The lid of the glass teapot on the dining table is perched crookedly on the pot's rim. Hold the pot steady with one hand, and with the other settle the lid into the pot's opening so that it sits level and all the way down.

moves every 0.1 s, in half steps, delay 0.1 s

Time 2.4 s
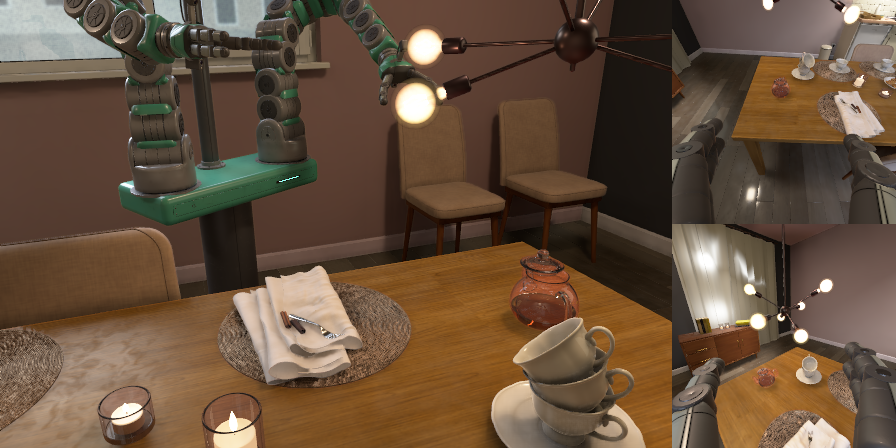C521 R463497460589507456456498410126t500425646i512574647m488574647e364455528 L545530552525553419404500470126t500575645i512426647m488426647e507463661

hold
R507504500t500506500i500494500m500494500 L501504494
R515510497499498503500t500512500i500489500m500489500 L506510487
R532522494499496506500t500511500i500489500m500489500 L512520471500504500500
R553536490498494508500t500509499i500490499m500490499 L520532454
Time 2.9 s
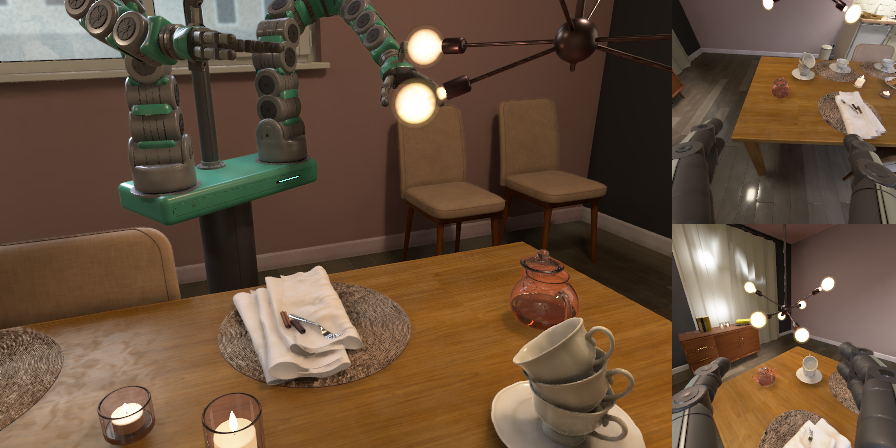C521 R465498460590508456457497410114t500434646i512565647m488565647e365455526 L545531550525553419404500471126t500575645i512426647m488426647e508464659

R570548486498492511500t500507500i500489500m500489500 L528542439500506500500
R581558481496490512500t500506500i500489500m500489500 L534546431499506498500
R587560480496490512500t500506500i500488500m500488500 L538550426499506498500
R588562481497490514500t500506500i500489500m500489500 L537550421497506499500
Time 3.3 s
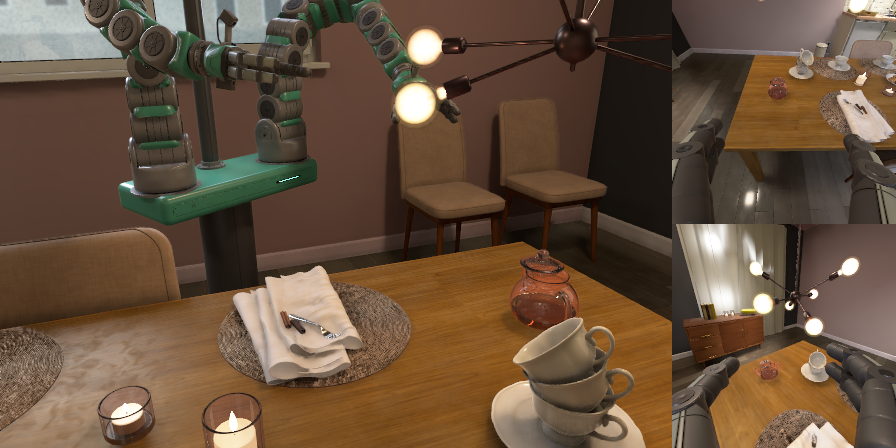C521 R480509457592514462463491407092t500443646i512552647m488552647e378457516 L552540537520553417403500476126t500575645i512426647m488426647e520471649

R589562483497490514500t500507500i500489500m500489500 L540552422497506499500
R590562480497490514500t500508500i500495500m500495500 L541550424499506498500
R590562480497490514500t500509500i500495500m500495500 L538552423499506498500
R588562481497490514500t500509500i500496500m500496500 L538550423499506498500
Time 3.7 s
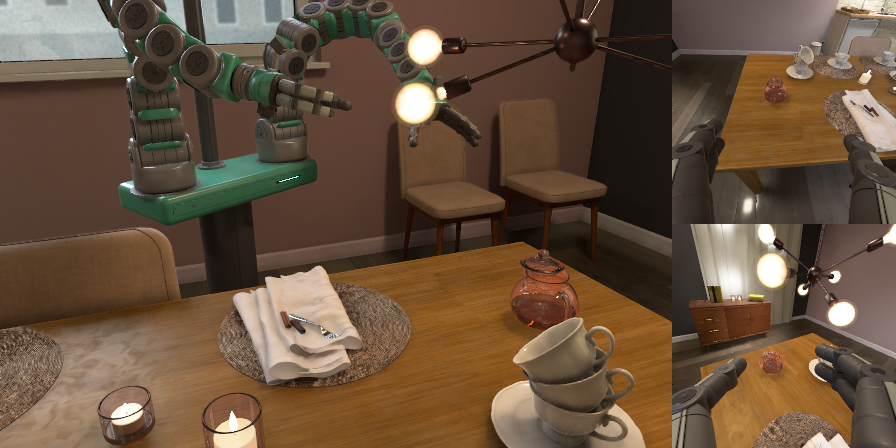C521 R500522453592523470472486405073t500451646i512542647m488542647e397461504 L560551520516552416402499481126t500575645i512426647m488426647e533483634

R581558481497490514500t500499500i500499500m500499500 L540548429499504498500
R571552485498492511500t500504499i500494499m500494499 L534544438499504498500
R567546483498494511500t500502500i500499500m500499500 L530540440499504498500
R572552482498492511500t500504500 L533542433499504498500
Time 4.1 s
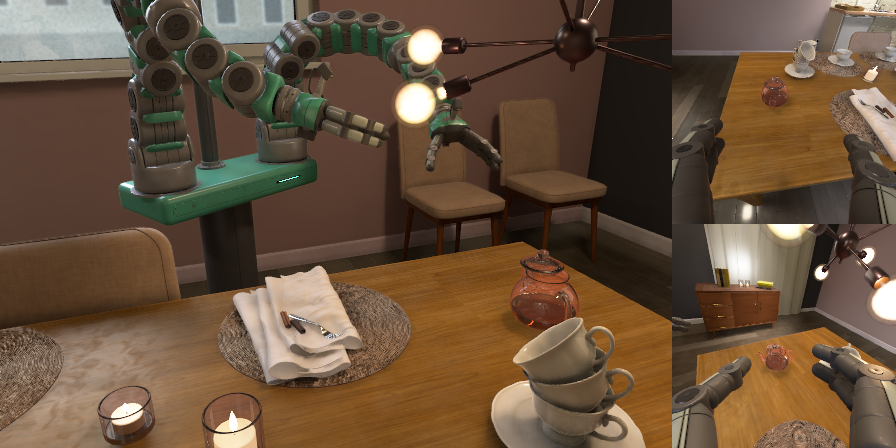C521 R517534450592531476481482403064t500456646i512537646m488537646e416468495 L567561506511552415401499486126t500575645i512426647m488426647e539497620

R581560481497492514500t500505500i500497500m500497500 L537548429500504500500
R578554481496492512500t500511499i500491499m500491499 L536544430499504498500
R572552482498492511500t500501500i500500499m500500499 L530542436499504498500
R567546483498492511500t500498500i500504500m500504500 L529540441499504498500e495536411
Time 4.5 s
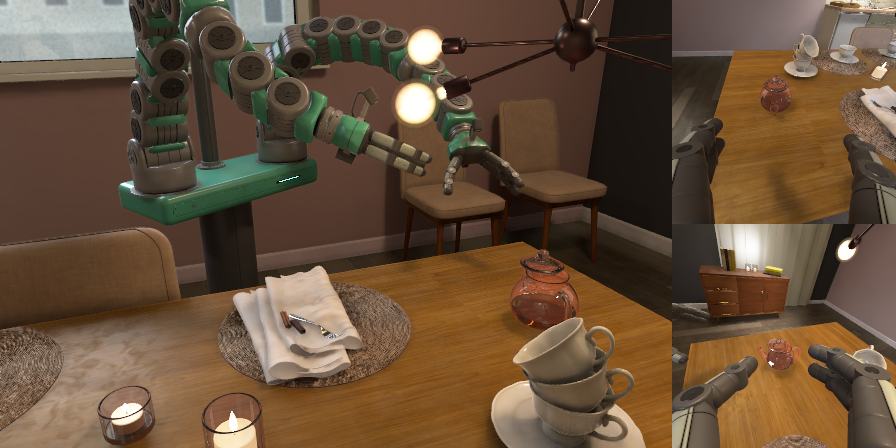C521 R533546447590539482490479403051t500465645i512533646m488533646e433475490 L574571491508551415400499491126t500575645i512426647m488426647e539503600

R566546484498494511500 L529538441499504498500e500534412
R566544484497494509500 L526538441499504498500e503538415
R566546484497494509500 L526538441497504499500e507542419
R567548483497492509500 L525540439497504499500e512546423
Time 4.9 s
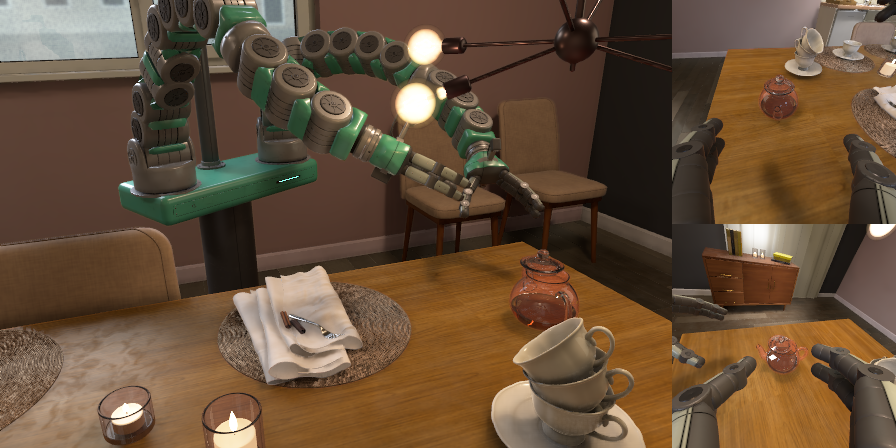C521 R548557444588546487498477403060t500461645i512538646m488538646e449483487 L580579478505551414400500495126t500575645i512426647m488426647e539511580

R571548481497492509500 L527542438499504498500e519550426
R574554481498492511500 L527542431499506498500e523556428
R577556484498492511500 L523546428498506501500e526564433
R570546486498494508500 L516544435498504501500e516566444
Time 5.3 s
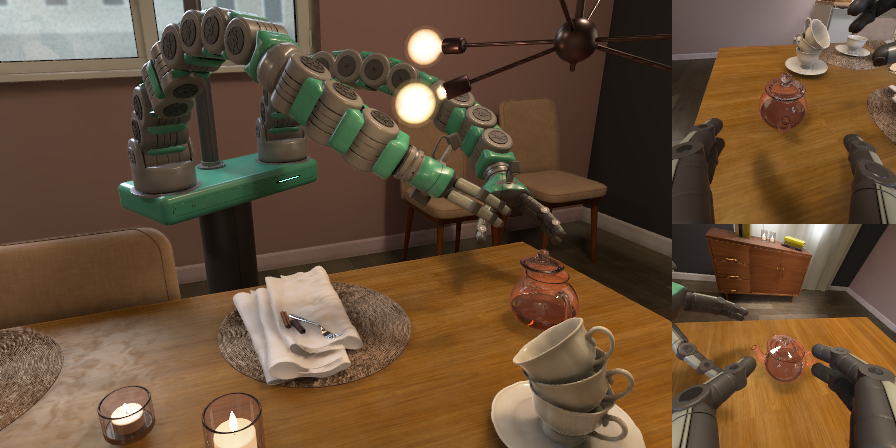C521 R564568442584553492507475403060t500461645i512538646m488538646e463496484 L585589464501551414400500499126t500575645i512426647m488426647e543521564

R553538487498498504500 L510532449497502499500
R532520487498500501500 L506516468
R516510492 L502510484
R506502494
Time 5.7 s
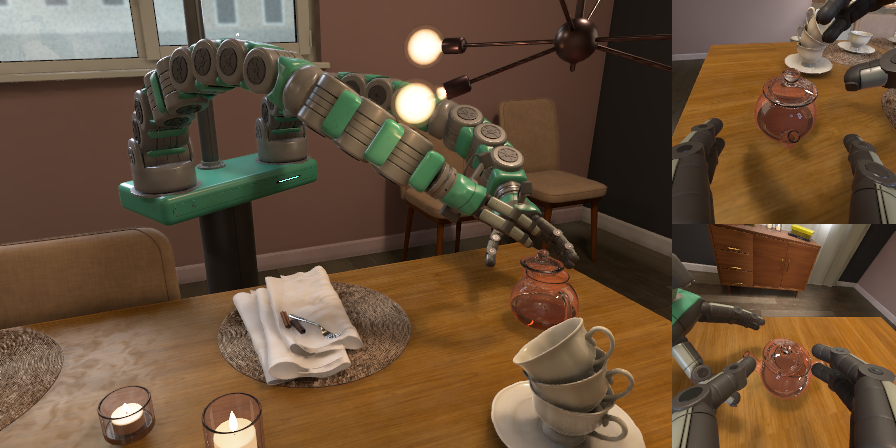C521 R574575440582556494510475404060t500461645i512538646m488538646e471509480 L587595455499550414400500501126t500575645i512426647m488426647e545533554

L501498497500500500500
hold
R499500498
L501500502
Rt500501500i500499500m500499500 Lt500499500i500501500m500501500
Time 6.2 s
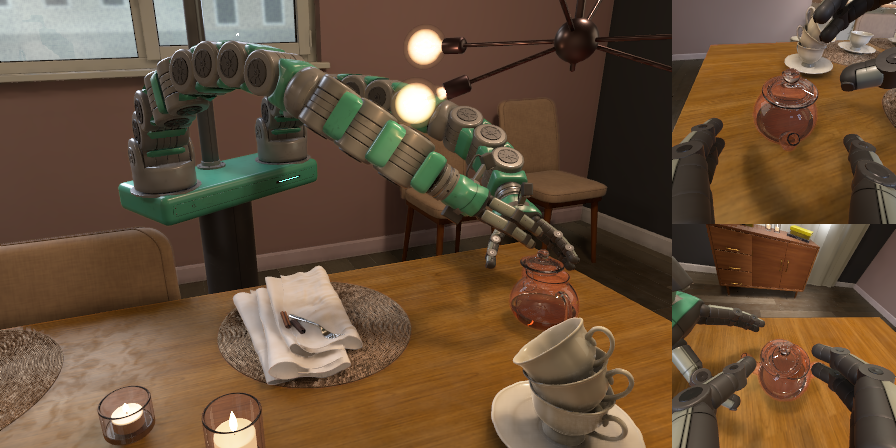C521 R575575440583556493510474404060t500461645i512538646m488538646e471509479 L587595454499550414400500501126t500575645i512426647m488426647e545534554

R502502499t500506500i500494500m500494500 L501502497t500498501i500502501m500502501
R506506498t500512500i500488500m500488500 L499504491t500492503i500506502m500506502
R515514497t500512500i500488500m500488500 L497510481t500498501i500502501m500502501
R522520498t500501500i500499500m500499500 L496516472t500494502i500505502m500505502
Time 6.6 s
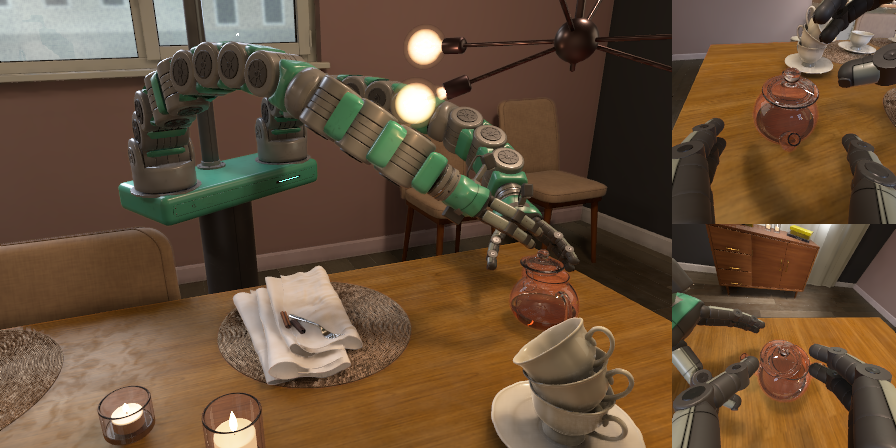C521 R575575440583556493510474404050t500466646i512533646m488533646e472510479 L587595453499550414400500501126t500572647i512428647m488428647e545535553

R528524496t500507498i500494499m500494499 L497520466t500490502i500508502m500508502
R531520497t500503500i500497500m500497500 L496524464500502500500t500489503i500509502m500509502
R527518497t500504500i500496500m500496500 L496520467t500492501
R523518499t500504500i500497500m500497500 L499514472t500510496i500492497m500492497
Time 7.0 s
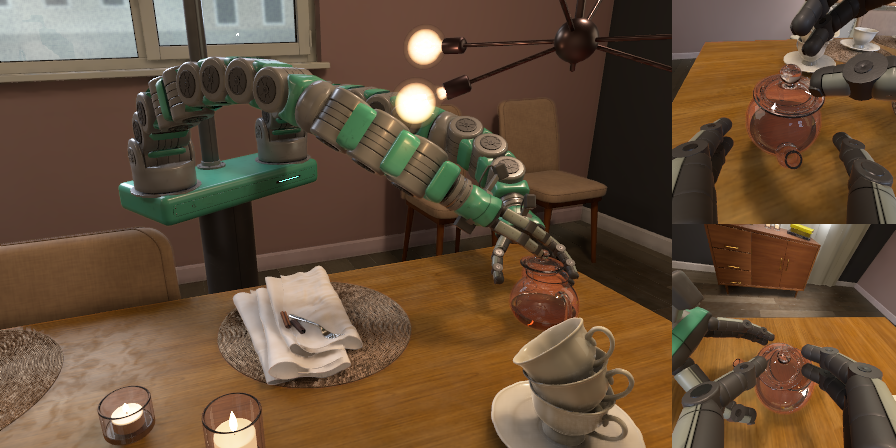C521 R581580439582556493510474404034t500474645i512526646m488526646e475517478 L586599446498551414400500502109t500562649i512436650m488436650e545543549

R518510498t500513496i500490497m500490497 L500514481
R511504498t500502500i500498500m500498500 L501504490
Rt500497501i500501501m500501501 L500502496
hold
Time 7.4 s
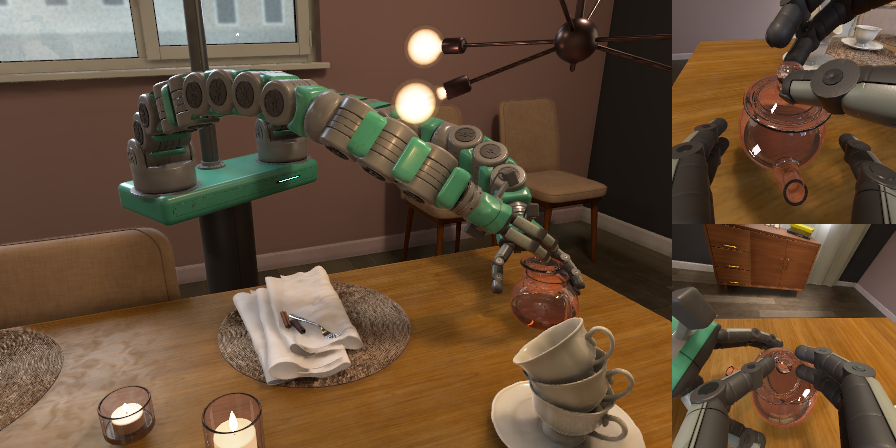C521 R584583439582556493510474404020t500482643i512519645m488519645e478522478 L586601442498550414400500502125t500571646i512430647m488430647e545549546

Lt500501500
hold
Ri500499500m500499500 Lt500499500
R500500500t500504500i500495500m500495500 Lt500494500i500505500m500505500
L500502496
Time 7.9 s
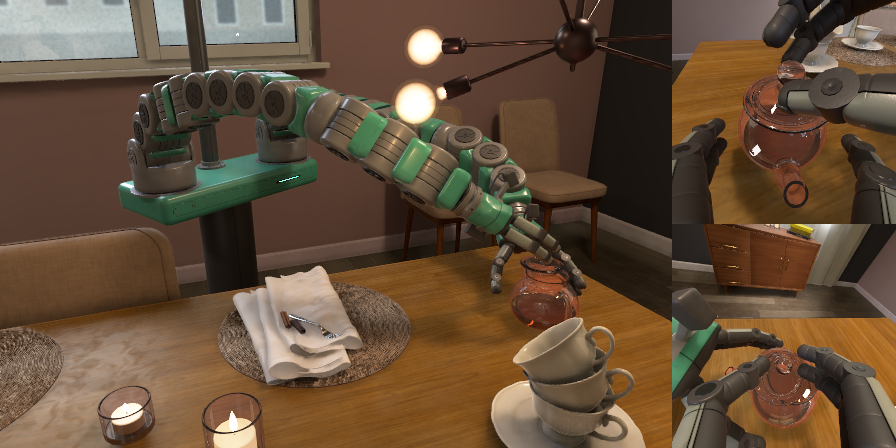C521 R584583439583556493510474404028t500476645i512522647m488522647e478522478 L586602442498550414400500502126t500572645i512429647m488429647e545549546

Rt500504500i500495500m500495500 L500504493t500496500i500504500m500504500
Rt500504500i500495500m500495500 L501508490t500500501i500499500m500499500
Rt500504500i500495500m500495500 L501508490t500497502i500502501m500502501
Rt500504500i500495500m500495500 L501506490t500499500i500502500m500502500
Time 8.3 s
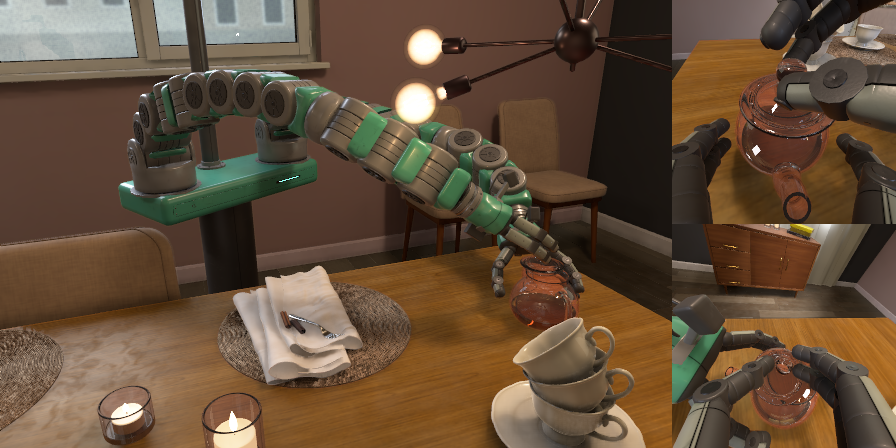C521 R584583439583556493510474404017t500482645i512516647m488516647e478522478 L586603440498550414400500502118t500567646i512433647m488433647e545552546

Rt500504500i500495500m500495500 L500502493500498500500t500499500i500501500m500501500
Rt500499500i500495500m500499500 L500502496t500496501i500504501m500504501
Ri500495500m500500499 Lt500500499i500501499m500501499
Ri500495500m500500499 Lt500499500i500501500m500501500
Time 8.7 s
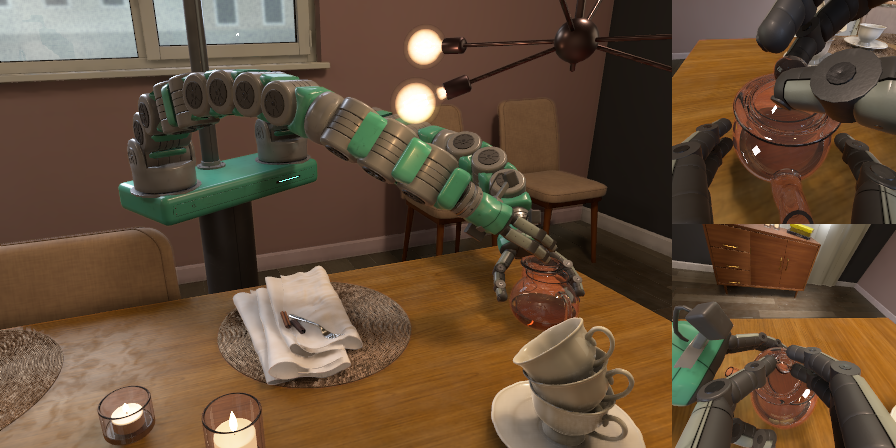C521 R584583439583556493510474404012t500483646i512510647m488514647e478522478 L586604439499551414400500501111t500564647i512436648m488436648e545554545

Ri500495500 Lt500495500i500503500m500503500
Rt500503499i500499499m500497499 Lt500499500i500501500m500501500
Rt500507498i500497498m500494498 Lt500502499i500499499m500499499
Rt500510496i500495497m500491497 Lt500498499i500503499m500503499
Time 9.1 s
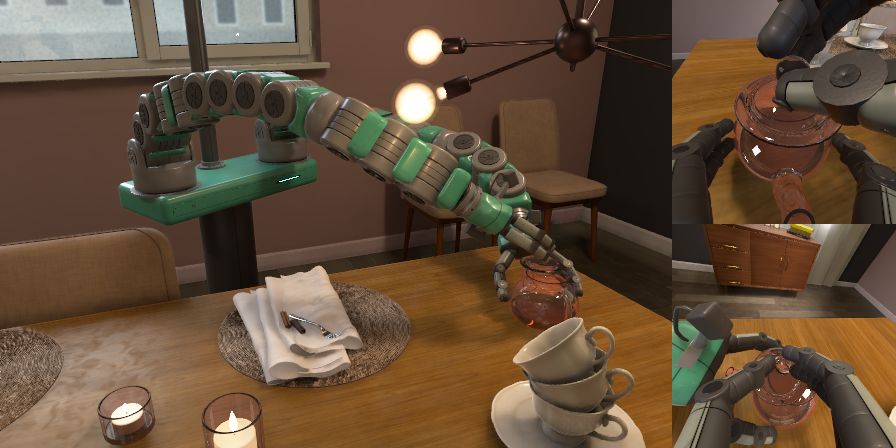C521 R584583439583556493510474404010t500483645i512506646m488514646e478522478 L586603439499550414400500501107t500562647i512438647m488438647e545554545

Rt500509497 L501500497t500491499i500509499m500509499
Rm500491497 Lt500498500i500502500m500502500
Rm500490497 Lt500496501i500502501m500502501
R500498500i500499500 L500500500t500492502i500505502m500504502
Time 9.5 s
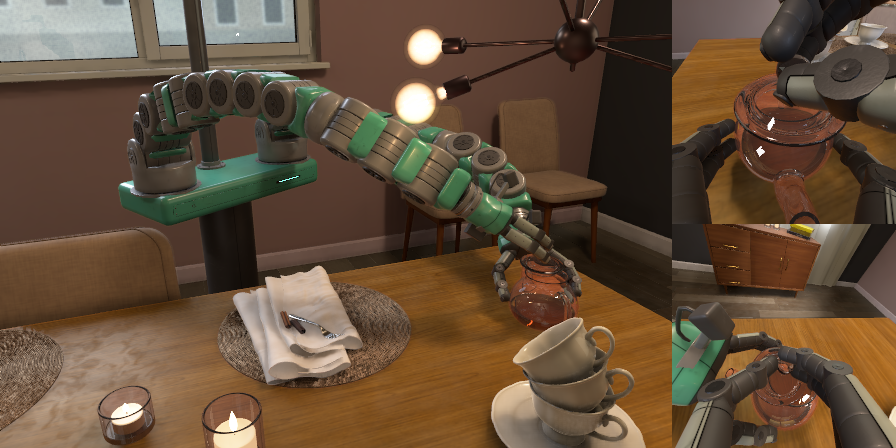C521 R584583439583556493510474404005t500486644i512502644m488514647e478522478 L586604439499551414400500501103t500561645i512440646m488441646e545555545

R500496500m500489496 Lt500491502i500507502m500506502
R501492494 Lt500490501i500509501m500508501
R503490486
R503492482
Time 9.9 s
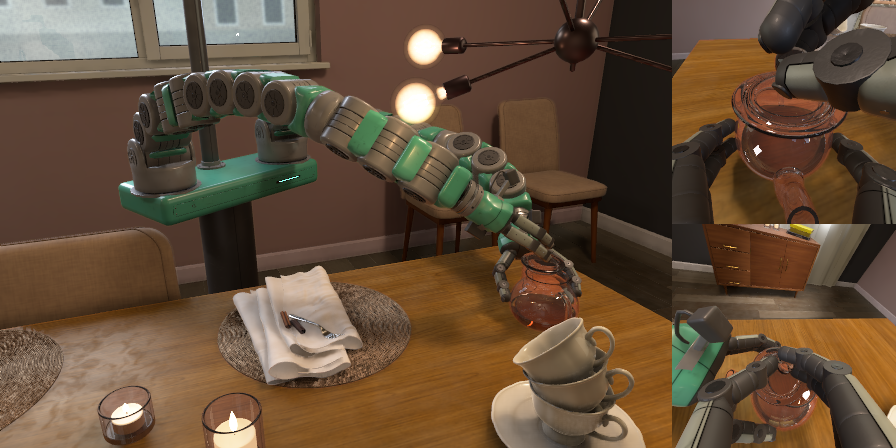C521 R585581438583556493510474404005t500486644i512502644m488514647e478522477 L586603439499550414400500501100t500559646i512441647m488442647e545555545

R503498482
R501500483
R500502488
R501502494
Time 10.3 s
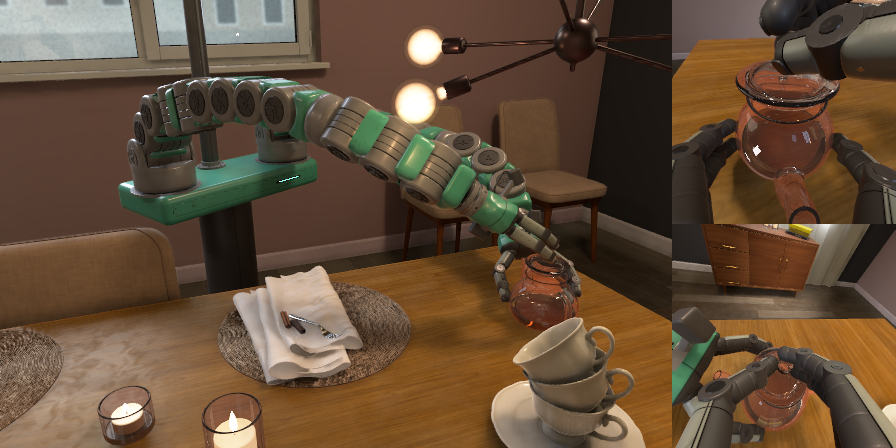C521 R585581434582556493510474404005t500486644i512502644m488514647e478524475 L586603439499550414400500501100t500559646i512441647m488443647e545555545

hold
hold
R500500500
hold
R500502500497500499500
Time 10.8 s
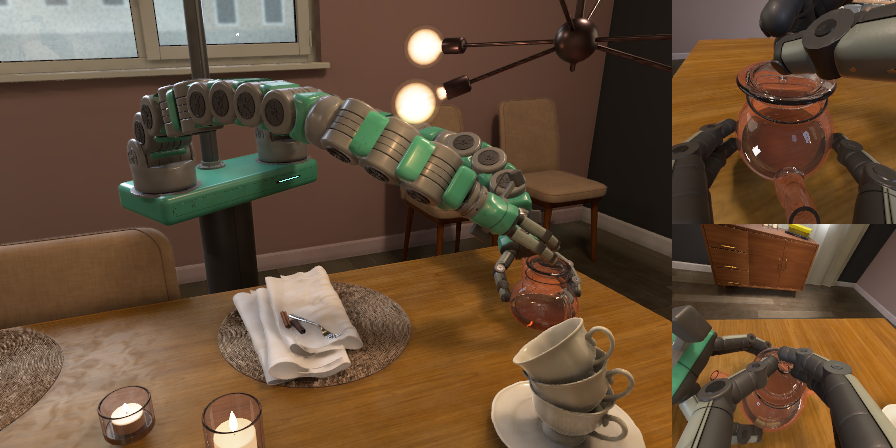C521 R585581434583556493510474404005t500486644i512502644m488514647e479525475 L586603439499550414400500501100t500559646i512441647m488443647e545555545

R497504499
R497508499493500500500m500488496
R498512501487500499500
R498516501488500500500
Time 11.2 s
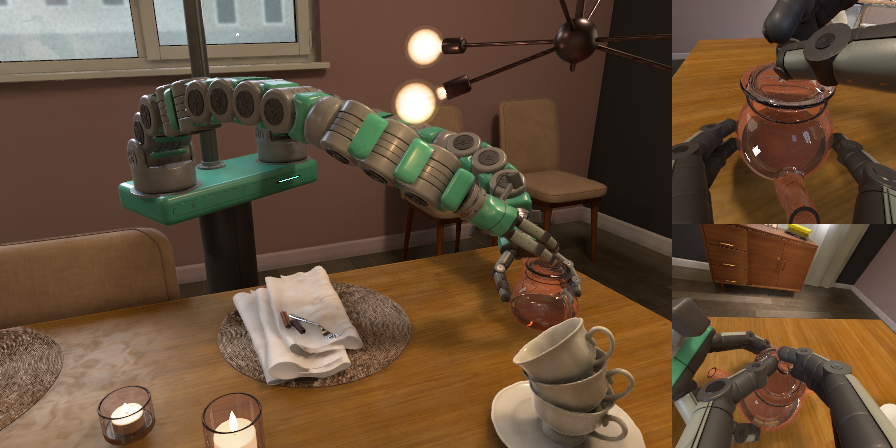C521 R585582434583555491510470405005t500486645i512502644m488513647e478525475 L586603439499550414400500501100t500559646i512441647m488443647e545555545

R500516500493500500500
R499512498
R499508498
R501506502
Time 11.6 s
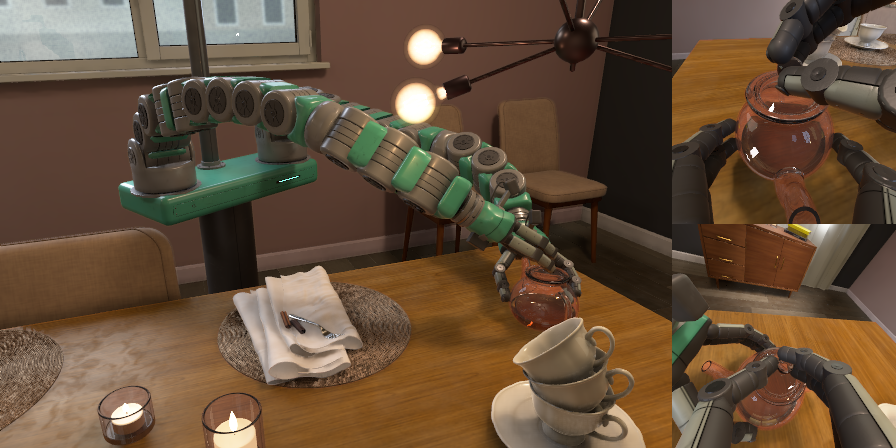C521 R584585433583555488509466406005t500486645i512501644m488513647e478526476 L586603439499550414400500501100t500559646i512441647m488443647e545555545

hold
hold
Rt500506498m500488495
R501504502t500503499m500494498
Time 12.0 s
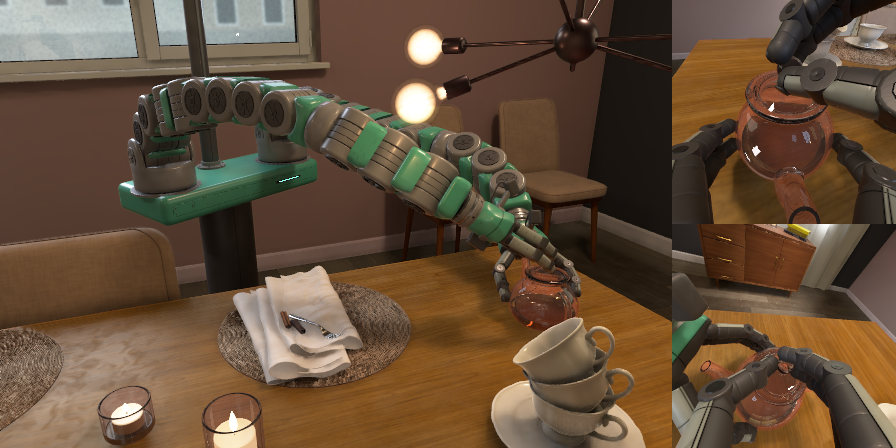C521 R585585433583554488509466406005t500486645i512501644m488513647e478526476 L586603439499550414400500501100t500559646i512441647m488443647e545555545

Rt500499500m500500501
R502502503i500501500m500501500
R499498503t500498500i500502500m500501500
R489492505t500498500i500503500m500502499
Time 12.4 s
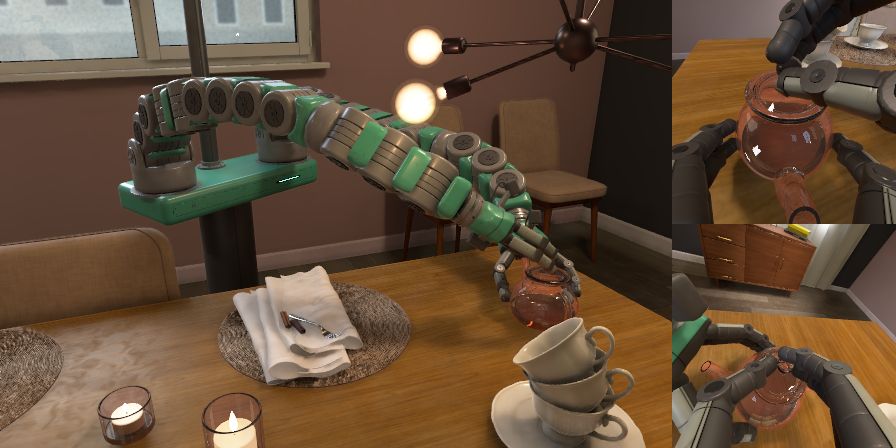C521 R585585433583555488509466406007t500485645i512502644m488515648e478526476 L586603439499550414400500501100t500559646i512441647m488443647e545555545

R473482506t500496500i500505500m500503499
R447464510t500491500i500516501m500508499
R424446511t500486501i500521502m500512500
R417442511t500482501i500525502m500516500
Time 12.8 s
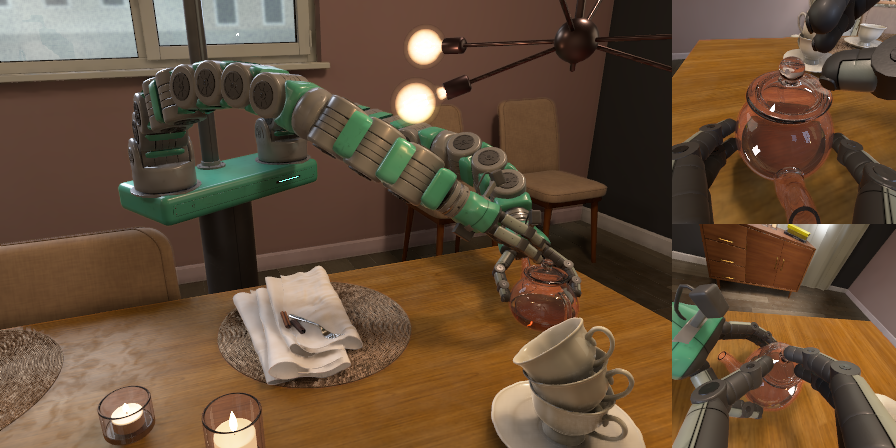C521 R577579435583554488509466407021t500478645i512512645m488520647e473519477 L586603439499550414400500501100t500559646i512441647m488443647e545555545

R424446511i500519501m500513500
R443464508501498502500t500494500
R467478504
R485490503
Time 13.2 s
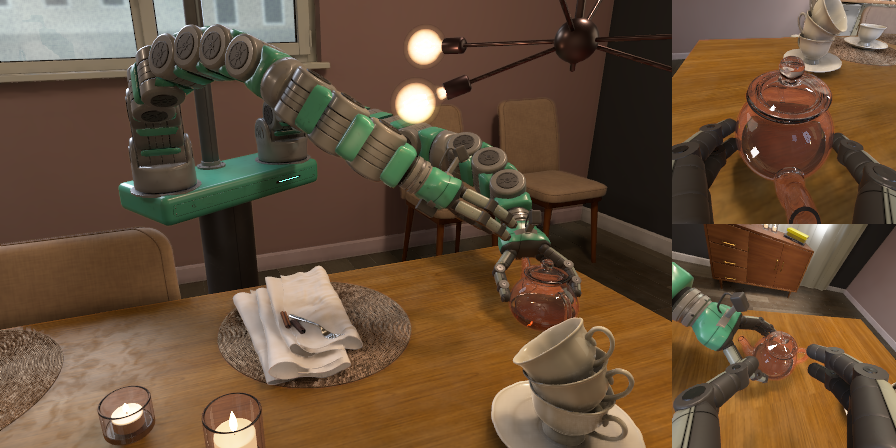C521 R563570437583555488509465407053t500464646i512533646m488534647e463504482 L586603439499550414400500501100t500559646i512441647m488443647e545555545

R497496502
Ri500501500
hold
R500500500 Lt500492501i500506501m500504501
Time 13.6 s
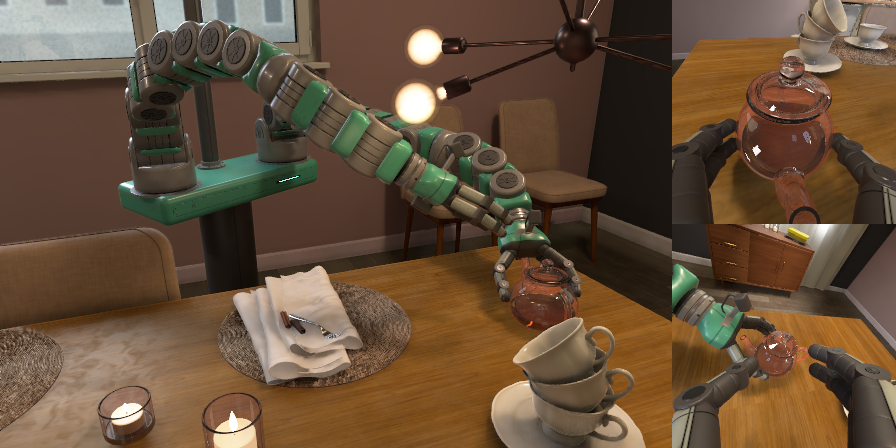C521 R561570437583555488510466407054t500464646i512534646m488535647e462503483 L586603439499550414400500501100t500559646i512441647m488443647e545555545

Lt500497500i500502500m500501500
L501500502t500501500i500499500m500499500
Lt500501500i500499500m500499500
L500498504t500502500i500498500m500498500
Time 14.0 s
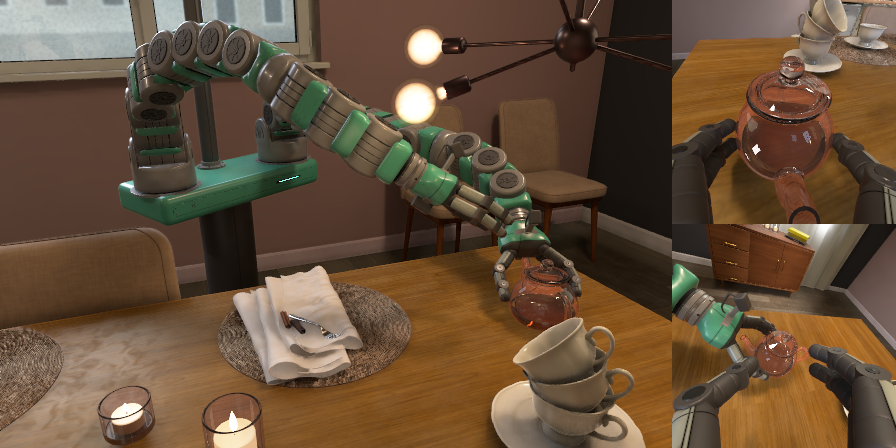C521 R561570437583555489510466407054t500464646i512535646m488535647e462503483 L586603439499550414400500501103t500561646i512440647m488442647e545555545

L500494512t500502500i500497500m500497500
L501486523t500506500i500494500m500494500
L501474542t500507501i500491500m500490500
L501466561t500507500
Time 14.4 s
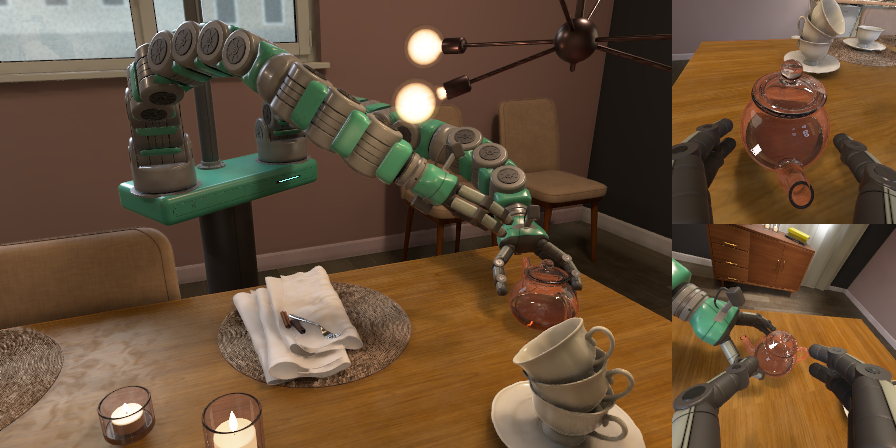C521 R561570437583555489510466407054t500464646i512535646m488535647e462503483 L586601442499550413400500501112t500565646i512435647m488437647e545550546

L499456569t500505500
L499458572t500503499m500498499
L500460571
L499462565
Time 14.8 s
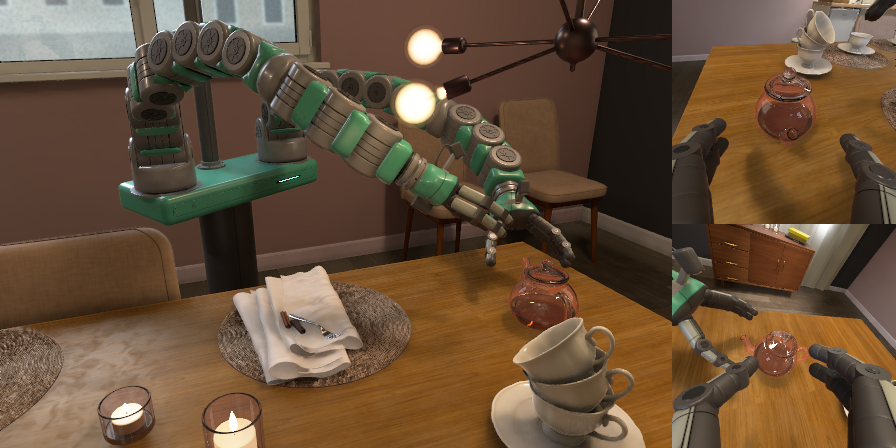C521 R561570437583555489510466407054t500464646i512535646m488535647e462503482 L586593457500550413400500500125t500571646i512430647m488430647e545532555

L500470548
L498484527
L501492513
hold
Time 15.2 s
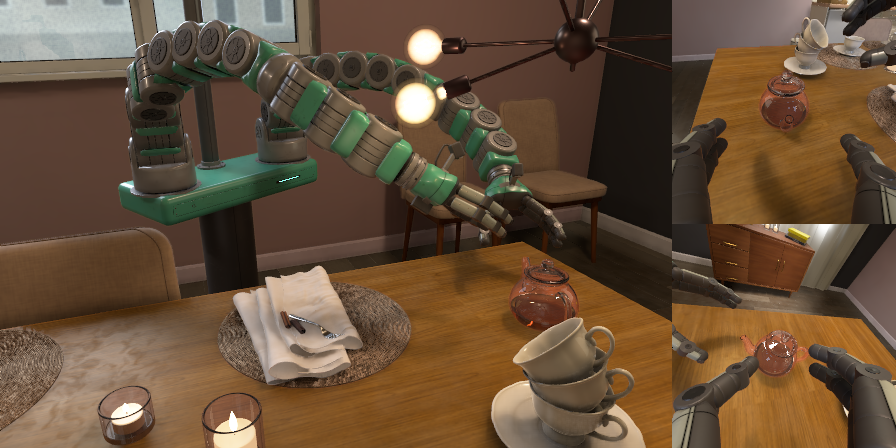C521 R561570437583555489510466407054t500464646i512535646m488535647e462503482 L586588466499550413400500501125t500572646i512430647m488429646e546522564

hold
hold
hold
hold
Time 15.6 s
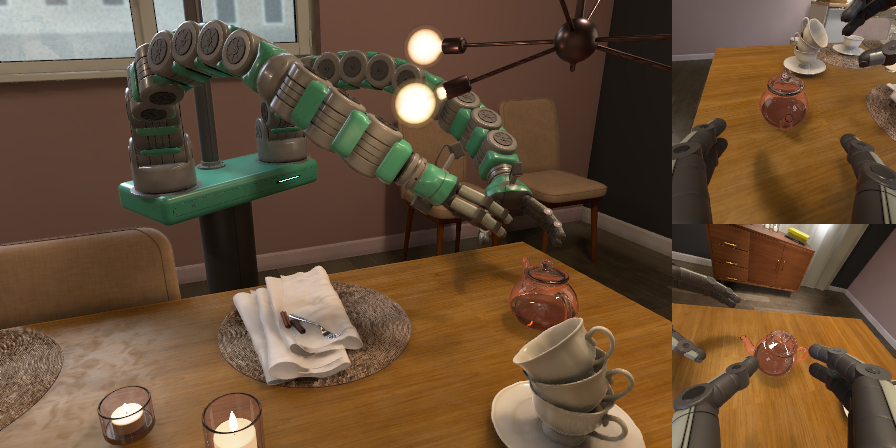C521 R561570437583555489510466407054t500464646i512535646m488535647e462503483 L586588466499550414400500501125t500572646i512430647m488429646e547521564

hold
hold
hold
hold
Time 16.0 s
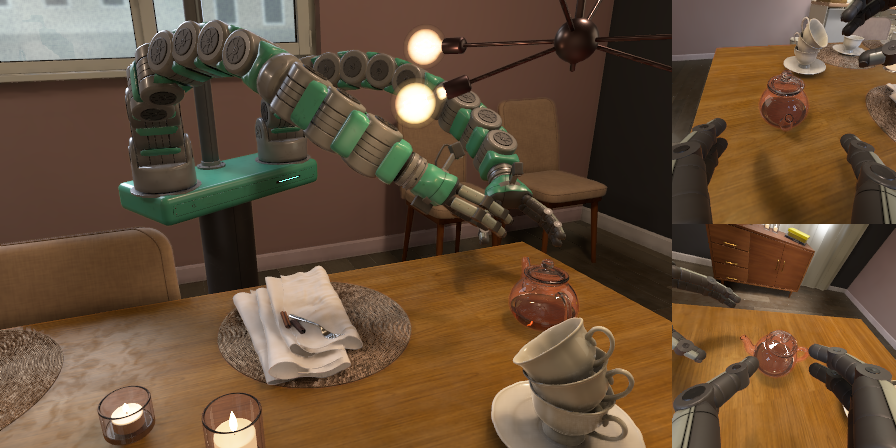C521 R561570437583555489510466407054t500464646i512535646m488535647e462503483 L586588466499550414400500501125t500572646i512430647m488429646e547521564

done
